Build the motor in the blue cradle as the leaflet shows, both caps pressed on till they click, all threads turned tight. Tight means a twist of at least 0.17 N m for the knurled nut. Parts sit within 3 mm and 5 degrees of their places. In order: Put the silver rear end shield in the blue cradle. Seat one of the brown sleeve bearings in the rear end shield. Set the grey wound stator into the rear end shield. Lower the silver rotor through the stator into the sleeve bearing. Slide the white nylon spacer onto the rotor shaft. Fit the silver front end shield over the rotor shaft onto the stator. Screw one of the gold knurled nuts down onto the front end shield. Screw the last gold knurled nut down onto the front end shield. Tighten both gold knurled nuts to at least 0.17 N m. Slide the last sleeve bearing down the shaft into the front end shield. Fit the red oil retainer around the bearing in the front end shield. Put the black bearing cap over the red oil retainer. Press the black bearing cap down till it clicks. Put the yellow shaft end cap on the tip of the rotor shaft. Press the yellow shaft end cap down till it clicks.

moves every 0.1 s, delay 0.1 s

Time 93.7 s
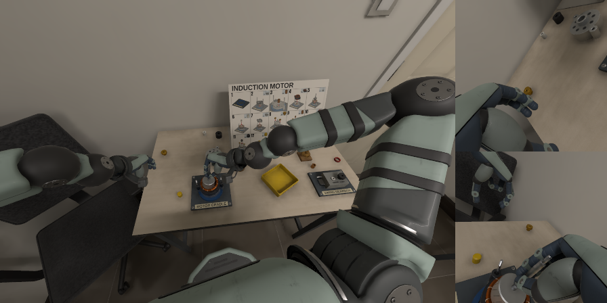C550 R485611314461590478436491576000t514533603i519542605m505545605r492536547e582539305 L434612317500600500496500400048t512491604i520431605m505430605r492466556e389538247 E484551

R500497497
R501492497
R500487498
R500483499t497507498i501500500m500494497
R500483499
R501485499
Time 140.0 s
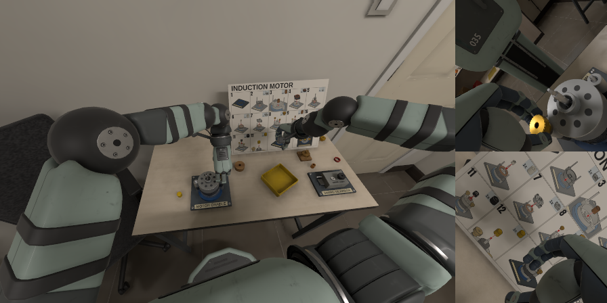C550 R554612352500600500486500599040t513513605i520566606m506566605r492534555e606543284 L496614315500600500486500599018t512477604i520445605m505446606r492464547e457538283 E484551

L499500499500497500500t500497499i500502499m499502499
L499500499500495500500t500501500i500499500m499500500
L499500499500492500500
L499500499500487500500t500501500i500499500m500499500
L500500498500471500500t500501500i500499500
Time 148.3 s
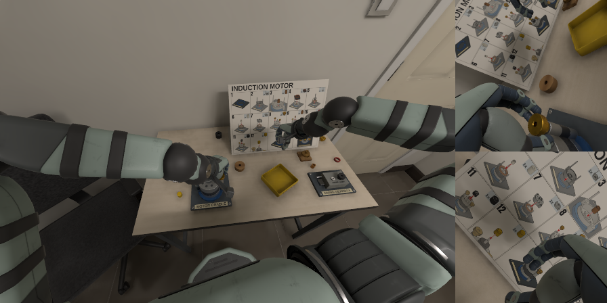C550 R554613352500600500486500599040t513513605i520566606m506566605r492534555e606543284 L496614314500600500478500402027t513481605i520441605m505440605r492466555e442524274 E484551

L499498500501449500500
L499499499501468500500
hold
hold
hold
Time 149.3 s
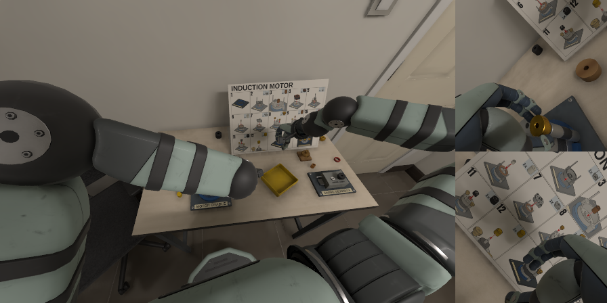C550 R554612352500600500486500599040t513513605i520566606m506566605r492534555e606543285 L496614315500600500535500406027t513481605i520441605m505440605r492466555e458525274 E484551

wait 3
Lt499496500i499504500m500504500
Lt499495500i499505500m500505500
Lt500495500i500505500m500505500
Lt500501500i500505500m500505500
Lt500497499i500502499m500502499
Lt500492498i499503499m500503498r500500499
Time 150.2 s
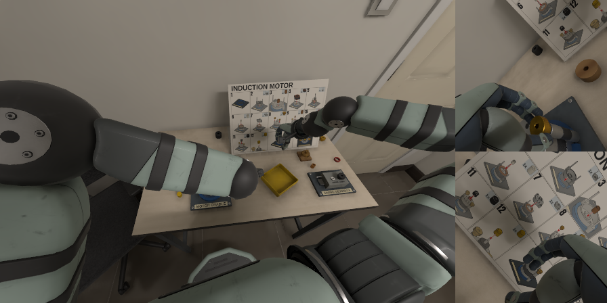C550 R554613352500600500486500599040t513513605i520566606m506566605r492534555e606543284 L496614315500600500535500406020t513478605i520446605m505445606r492466555e458525273 E484551

Lt501487497i499504499m500504498r500500497
Li499505499
L499499499500511500500t501488497i499506498m500506498
L499500499499531500500r500500498
L499501498499545499500r500500498
L499501498499551499500r500500498e434510504
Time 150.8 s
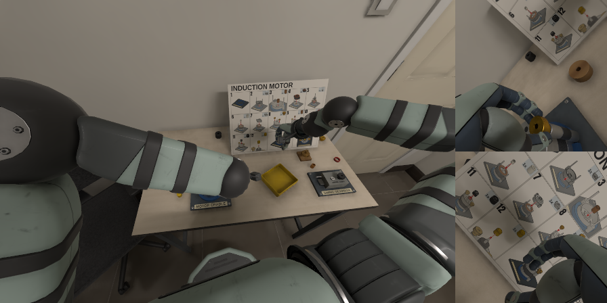C550 R554613352500600500486500599040t513513605i520566606m506566605r492534555e605543285 L496614315500600500508500400018t513477604i520446605m505445605r492466552e445524274 E484551

L499501498499552499500
L499501498500552500500r500500498
L500501498500552500500
L500502498500552500500
L500502498499553499500t499488497r500499498e478523506
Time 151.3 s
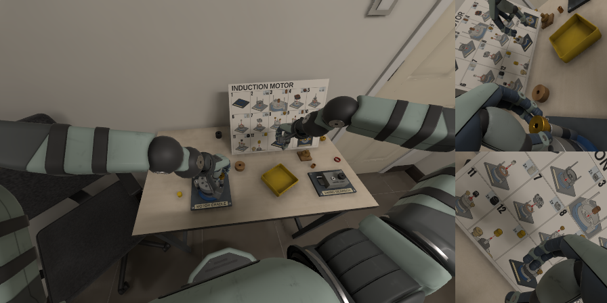C550 R554612352500600500486500599040t513513605i520566606m506566605r492534555e606543284 L496613315500600500425500433018t513477604i520446605m505446605r492466549e419534275 E484551

L500501498499553499500
L500501499499552499500
L500501499500553500500
L500501499500552500500m500505499r499499499
L500500499500553500500
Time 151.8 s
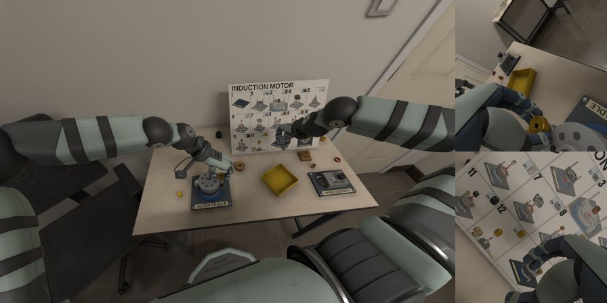C550 R554612352500600500486500599040t513513605i520566606m506566605r492534555e607543285 L496613315500600500402500521018t513477605i520446605m505446605r492465547e424538280 E484551

L501500499499552500500
L501500499500552501500
L501499499500552501500
L501499499500552501500
L501499499500541501500
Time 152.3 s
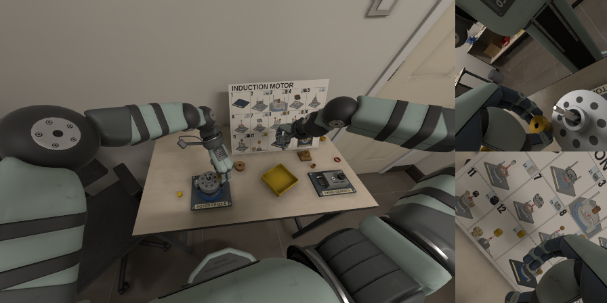C550 R554612352500600500486500599040t513513605i520566606m506566605r492534555e606543284 L496614315501600500459500591018t514477605i520446605m505446605r491464547e452537284 E484551

L501498499500521501500
L501499498500506501500
Lt497489497m500505498
hold
L501499498500499501500t498494499i500503500m500503499
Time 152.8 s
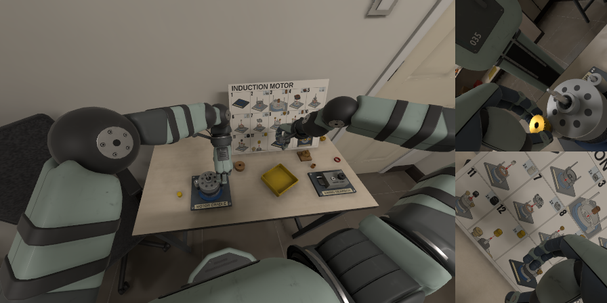C550 R554612352500600500486500599040t513513605i520566606m506566605r492534555e606543284 L496614315501600500485500599018t514476605i520445605m505446606r491464547e458538283 E484551

L501499498500497500500t501500500i500500501m500500501
L501499498500494500500i500499500m500499500
L501500498500491501500t500501500
L500500498500479501500i500499499m500499499
L500500498500461501500t499501500i500499500m500498500
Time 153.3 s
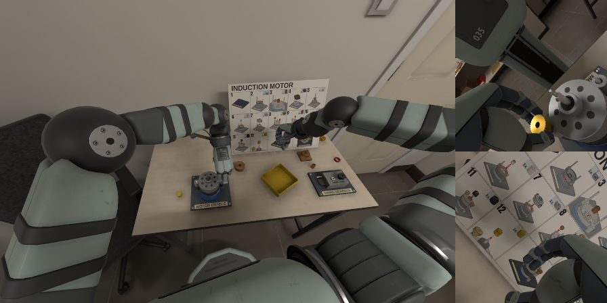C550 R554612352500600500486500599040t513513605i520566606m506566605r492534555e606543284 L497614315500600500475500597022t515479605i520444606m505445606r491464547e453537283 E484551

L499500498500449500500t499503499i500496500m500496500
L498500498500444500500i500497500e437507496
L498500498500444500500t500502499
L499500499500444500500
L500500499500444500500t500499500m500499500r500501504
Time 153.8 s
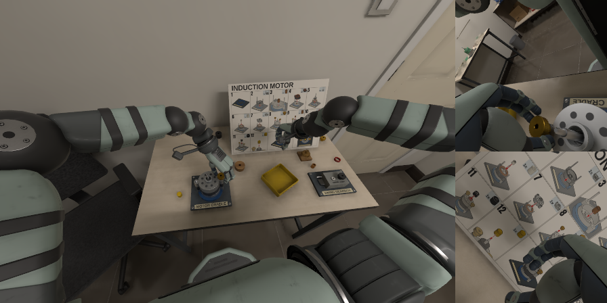C550 R554612352500600500486500599040t513513605i520566606m506566605r492534555e607543284 L496614314500600500407500537029t514482604i520441605m505441606r491464547e423539280 E484551

L500500499500444501500
L500499499501444501500t499499501r500500505
L500499499501444501500r501501505e502489494
L500499500501444500500t499500500
L500498501501445500500r500501503
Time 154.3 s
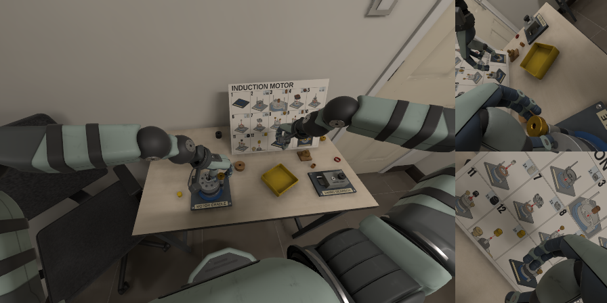C550 R554612352500600500486500599040t513513605i520566606m506566605r492534555e607543284 L496614314499600499419499441028t513481605i520441605m505440606r492466553e419534275 E484551

L500498501501446500500
L500498500501446500500r500500501
L500498500501445500500e569486500
L499498500501445501500
L499498499501452500500
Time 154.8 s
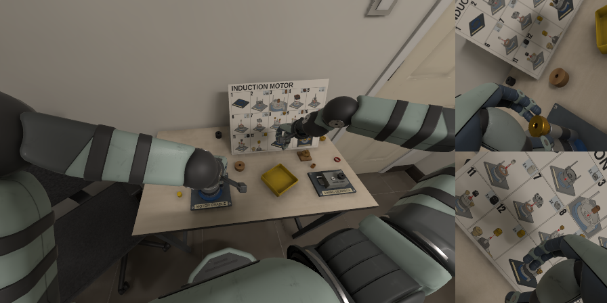C550 R554612352500600500486500599040t513513605i520566606m506566605r492534555e606543285 L496614315500600499503499400028t513481604i520441605m505440606r492466555e450525275 E484551

L499499499501472500500e535500495
hold
hold
hold
L500499499500500500500
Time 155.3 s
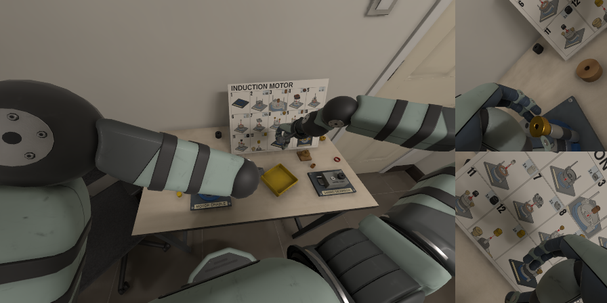C550 R554612352500600500486500599040t513513605i520566606m506566605r492534555e606542285 L496613315500600500537500407028t513481604i520441605m505440606r492466555e459525273 E484551

Lt500499500i500501500m500502500
Lt500496500i500505500m500505500
Lt500495500m500506500
Li500505500m500506500
Lt500501500i500505500
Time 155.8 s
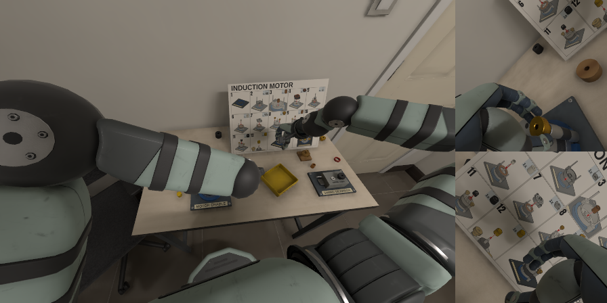C550 R554612352500600500486500599040t513513605i520566606m506566605r492534555e606543285 L496613315500600500537500407021t513478604i520445605m505444606r492466555e459525273 E484551

Li500506500m500501499
L499500498t500496499i499501499m500503498
Lt500490498i499502499m500505498r500500498
L499500498500501500500
L499500498500517500500i499504499r500500497
L499501498499537500500
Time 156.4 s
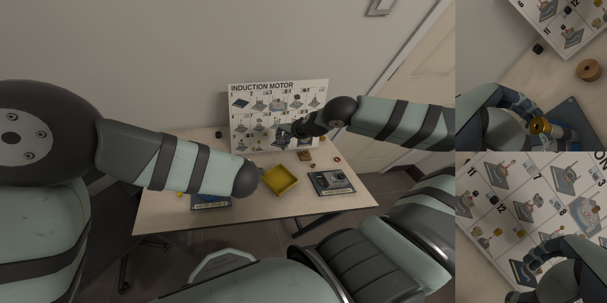C550 R554612352500600500486500599040t513513605i520566606m506566605r492534555e605543284 L496613315500600500529500404019t513477604i520446606m505445606r492466553e456524273 E484551

L499501498499549499500r500500498
L499502497499552499500r500500498
L499502497500552499500t500491498i499505498m500506498r500500498e433520505
L499502497499552499500t500490497i499506498r500500498
L499502498499552499500r500500498
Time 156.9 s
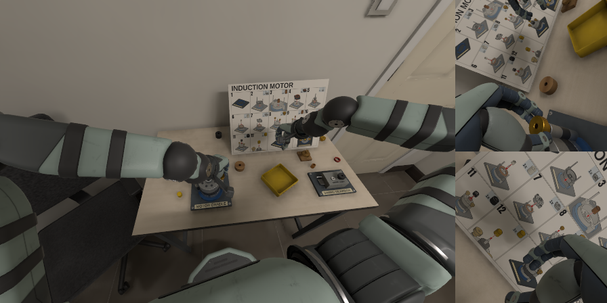C550 R554613352500600500486500599040t513513605i520566606m506566605r492534555e606543284 L496613315500600500443500418018t513477604i520446605m505446605r492466550e425530274 E484551

L500502498500553499500r500499498
L500502498500553499500
L500502498499552500500t500489498r500499499e499516510
L500501498499552500500
L499501499499553500500
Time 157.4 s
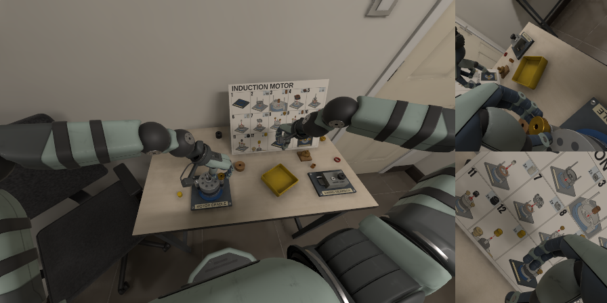C550 R554612352500600500486500599040t513513605i520566606m506566605r492534555e607543284 L497613315500600500400500498018t513478604i520447605m505446605r492465548e419538277 E484551

L499501499499553500500i500504499r500499499
L500501499500552500500
L500500499500552500500
L500500499499552500500
L501500499499552500500
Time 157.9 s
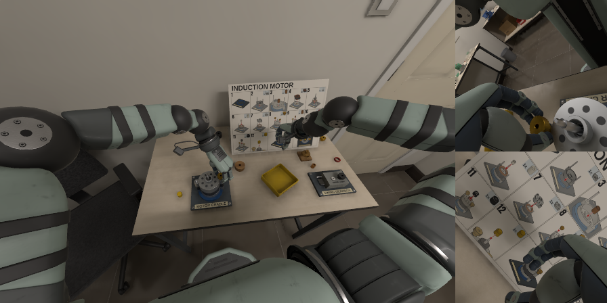C550 R554612352500600500486500599040t513513605i520566606m506566605r492534555e606543284 L496614315501600500440500580018t514478605i520447605m506447605r492464547e442537283 E484551

L501499499500550501500
L501499499500536501500t497489497
L501499498500517501500
hold
hold
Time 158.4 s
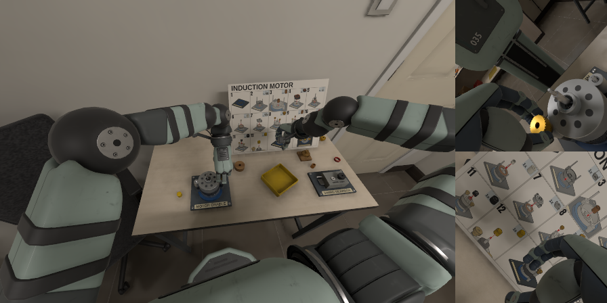C550 R554612352500600500486500599040t513513605i520566606m506566605r492534555e606543284 L496614314500600500486500599018t514477605i521446605m506446605r492464547e458538283 E484551

L501499499500498500500t497491498m499504499
L501499499500495500500t499496499i500502499m500502499
L501500498500492501500t501500500i500499500m501500500
L501500498500486501500t500501500m501500500
L501500498500470500500i500499500m500499500
